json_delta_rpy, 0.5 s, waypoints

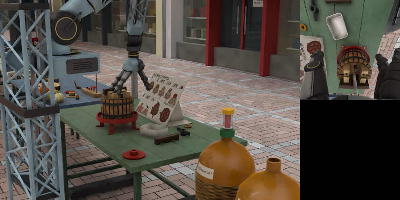R 580 250 260, 0 0 -100, -100 9 0, 152, tips 0 -93 176, 30 125 157, 0 91 178, -30 125 156. Camera -624 -1579 707, 57 79 -23, 81 -58 -1

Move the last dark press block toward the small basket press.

{"arm": {"position": {"x": 27.6, "y": -153.2, "z": -64.8}, "rotation": {"roll": -0.5, "pitch": 0.2, "yaw": 1.4}, "thumb": {"thumb_x": 0.0, "thumb_y": -0.5, "thumb_z": -0.1}, "index": {"index_x": 0.0, "index_y": -0.1, "index_z": -0.5}, "middle": {"middle_x": 0.0, "middle_y": 0.3, "middle_z": -0.5}, "ring": {"ring_x": 0.0, "ring_y": -0.5, "ring_z": 0.5}}}
